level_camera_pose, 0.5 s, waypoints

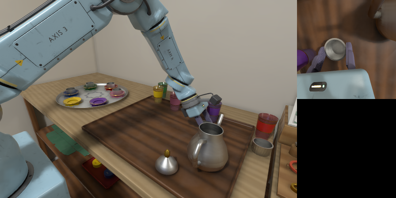R 197 306 469, 45 82 -34, -59 0 -80, 52. Base. Camera 346, 0 39 92, 100 0 0
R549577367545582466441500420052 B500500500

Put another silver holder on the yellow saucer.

R540566371545582466440500420043
